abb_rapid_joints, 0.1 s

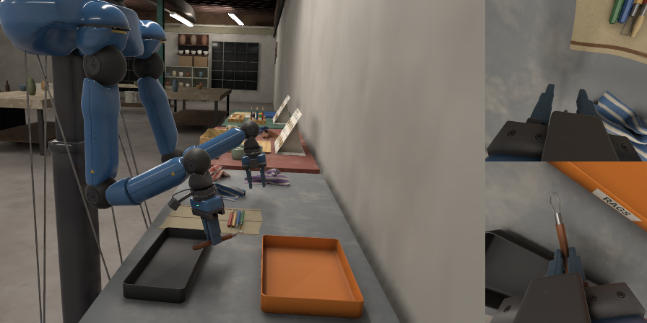R joints 14 -9 129 3 -106 -53, 397 -284 873, 23 -1 -97, 63 -76 16, 12. L joints 6 9 110 1 -109 -96, 504 259 882, 17 0 -99, -99 0 -17, 42. Torso joints 668. Base. Camera 517 -1359 1342, -4 97 -22, 100 5 4
T_ROB_R: MoveAbsJ [13.9,-9.5,128.5,2.6,-105.8,-53.1], vmax, fine, tool0;
T_ROB_R: g_MoveTo 11.8;
T_ROB_L: MoveAbsJ [6.4,9.0,110.2,1.1,-109.3,-95.9], vmax, fine, tool0;
T_ROB_L: g_MoveTo 41.8;
Set_torso [668.4];
Set_base [0.0,0.0,0.0];

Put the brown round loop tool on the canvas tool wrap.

T_ROB_R: MoveAbsJ [5.8,-11.3,129.7,2.1,-104.2,-52.3], vmax, fine, tool0;
T_ROB_R: g_MoveTo 9.2;
Set_base [0.0,0.1,0.0];
